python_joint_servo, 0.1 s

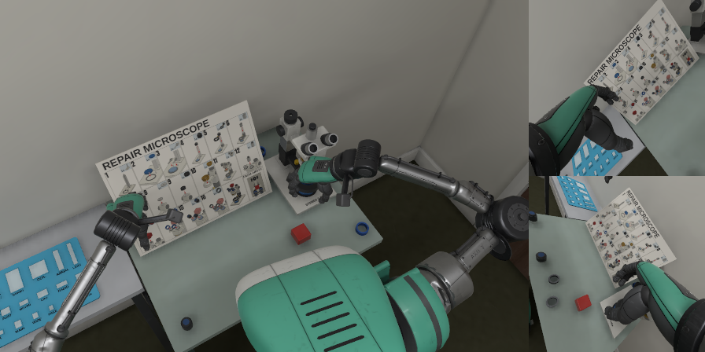R joints 136 87 -104 133 100 -67 9, 417 -216 216, 0 0 -100, 77 64 0, 51, tips 15 14 124, 23 80 125, 6 80 125, -10 40 66, -21 39 60. L joints 111 63 -72 119 82 -82 43, 502 173 267, 0 -2 -100, -97 26 -1, 83, tips 15 2 124, 24 -95 125, 6 -96 125, -10 -40 66, -21 -40 59. Torso joints 177. Base. Camera -44 184 1229, 47 -27 -84, -48 -88 2
right.servo_j([2.371, 1.511, -1.807, 2.321, 1.746, -1.162, 0.157])
right.gripper.move(0.051)
right.move_thumb(0.015, 0.014, 0.124)
right.move_index(0.023, 0.080, 0.125)
right.move_middle(0.006, 0.080, 0.125)
right.move_ring(-0.010, 0.040, 0.066)
right.move_little(-0.021, 0.039, 0.060)
left.servo_j([1.933, 1.096, -1.263, 2.076, 1.425, -1.425, 0.744])
left.gripper.move(0.083)
left.move_thumb(0.015, 0.002, 0.124)
left.move_index(0.024, -0.095, 0.125)
left.move_middle(0.006, -0.096, 0.125)
left.move_ring(-0.010, -0.040, 0.066)
left.move_little(-0.021, -0.040, 0.059)
torso.move(0.177)
base.move(0.000, 0.000, 0.000)

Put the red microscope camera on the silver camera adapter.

right.servo_j([2.311, 1.520, -1.832, 2.295, 1.817, -1.108, -0.072])
right.gripper.move(0.052)
left.servo_j([1.936, 1.107, -1.261, 2.080, 1.420, -1.435, 0.721])
left.move_thumb(0.015, 0.003, 0.124)
left.move_index(0.024, -0.096, 0.125)
left.move_little(-0.022, -0.040, 0.059)
